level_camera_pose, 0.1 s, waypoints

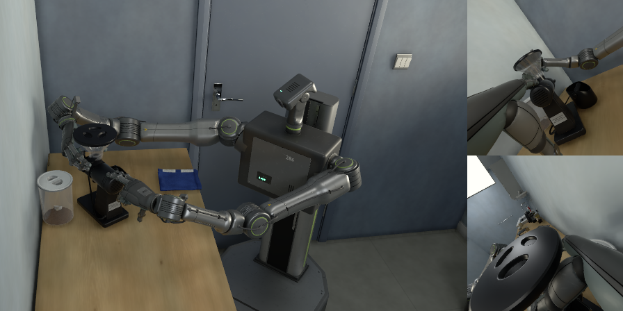R -390 1064 1594, 85 45 -26, -33 7 -94, 96, tips 17 -1 148, 28 113 149, 7 113 149, -12 48 78, -25 46 71. L -249 1165 1477, -45 81 37, 64 58 -51, 114, tips 18 13 147, 31 -165 122, 5 -174 130, -12 -48 79, -26 -46 71. Camera 1300, 5 53 84, 100 -10 0
R403766648585545474467507406096t500500500i500500500m500500500r500500500l500500500 L438791619455581537564558449114t500500500i500500500m500500500r500500500l500500500

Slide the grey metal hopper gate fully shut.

R403766648585546475468507406096i500500499 L438792619457583536565556448114i498507506m504512509r500500501
